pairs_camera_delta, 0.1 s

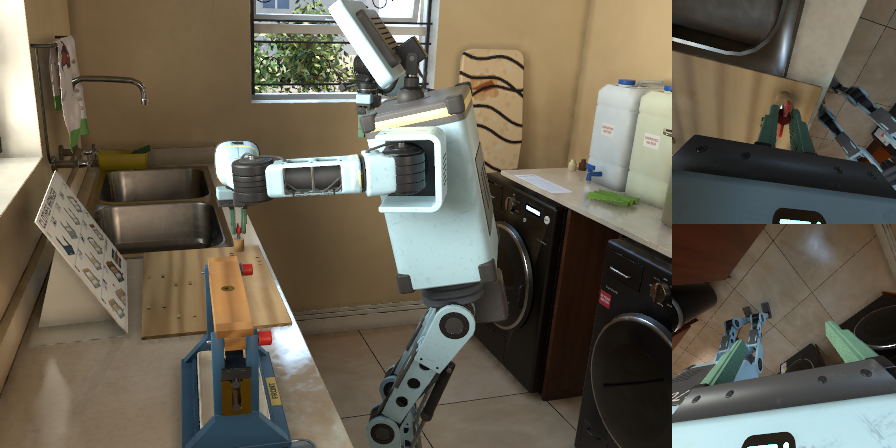R 96 -301 2106, -2 95 31, 25 -30 92, 110. L -272 15 1827, -2 95 31, 96 -7 26, 17. Base. Camera 666, 3 -95 -31

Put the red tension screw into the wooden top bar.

R: position x=+0 y=+0 z=+0 rotation rx=+0.0 ry=+0.0 rz=-0.1 | L: position x=+1 y=-34 z=-11 rotation rx=+0.1 ry=+0.0 rz=+0.1 grip=-17 | base forward=+0 left=+0 turn_left=+0.0
